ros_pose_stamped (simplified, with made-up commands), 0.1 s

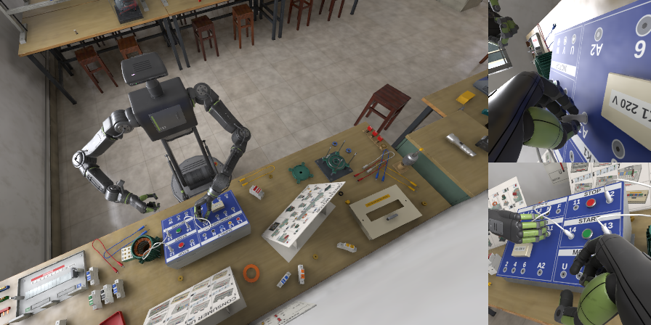R 427 -208 941, -2 87 -50, 100 4 4, 12, tips 17 28 107, 18 66 108, 6 43 74, -10 41 66, -21 39 60. L 607 -28 914, 75 -35 -56, 52 83 18, 0, tips 15 -43 123, 21 -62 126, 3 -54 126, -12 -51 122, -27 -52 110. Base. Camera 1011 58 2018, -48 18 -86, 42 91 -4
right_pose: {position: {x: 0.4270, y: -0.2078, z: 0.9406}, orientation: {x: -0.593, y: -0.632, z: -0.357, w: 0.350}}
right_gripper: {position: 0.0117}
right_thumb: {thumb_x: 0.0173, thumb_y: 0.0278, thumb_z: 0.1065}
right_index: {index_x: 0.0177, index_y: 0.0659, index_z: 0.1078}
right_middle: {middle_x: 0.0060, middle_y: 0.0432, middle_z: 0.0740}
right_ring: {ring_x: -0.0099, ring_y: 0.0405, ring_z: 0.0663}
right_little: {little_x: -0.0215, little_y: 0.0392, little_z: 0.0598}
left_pose: {position: {x: 0.6069, y: -0.0281, z: 0.9138}, orientation: {x: 0.283, y: 0.836, z: -0.049, w: 0.468}}
left_gripper: {position: 0.0003}
left_thumb: {thumb_x: 0.0153, thumb_y: -0.0430, thumb_z: 0.1232}
left_index: {index_x: 0.0208, index_y: -0.0624, index_z: 0.1256}
left_middle: {middle_x: 0.0034, middle_y: -0.0543, middle_z: 0.1260}
left_ring: {ring_x: -0.0124, ring_y: -0.0510, ring_z: 0.1219}
left_little: {little_x: -0.0275, little_y: -0.0523, little_z: 0.1097}
base: {forward: 0.0000, left: 0.0000, turn_left: 0.000}

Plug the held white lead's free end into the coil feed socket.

right_pose: {position: {x: 0.4296, y: -0.2082, z: 0.9394}, orientation: {x: -0.593, y: -0.632, z: -0.356, w: 0.350}}
right_gripper: {position: 0.0119}
right_thumb: {thumb_x: 0.0170, thumb_y: 0.0274, thumb_z: 0.1067}
right_index: {index_x: 0.0177, index_y: 0.0656, index_z: 0.1073}
right_middle: {middle_x: 0.0057, middle_y: 0.0434, middle_z: 0.0738}
right_ring: {ring_x: -0.0099, ring_y: 0.0405, ring_z: 0.0658}
right_little: {little_x: -0.0211, little_y: 0.0393, little_z: 0.0592}
left_pose: {position: {x: 0.6070, y: -0.0291, z: 0.9141}, orientation: {x: 0.283, y: 0.837, z: -0.046, w: 0.466}}
left_gripper: {position: 0.0000}
left_thumb: {thumb_x: 0.0175, thumb_y: -0.0609, thumb_z: 0.1147}
left_index: {index_x: 0.0200, index_y: -0.0479, index_z: 0.1209}
left_middle: {middle_x: 0.0045, middle_y: -0.0466, middle_z: 0.1221}
left_ring: {ring_x: -0.0124, ring_y: -0.0516, ring_z: 0.1218}
left_little: {little_x: -0.0273, little_y: -0.0523, little_z: 0.1097}
base: {forward: 0.0001, left: 0.0001, turn_left: 0.000}
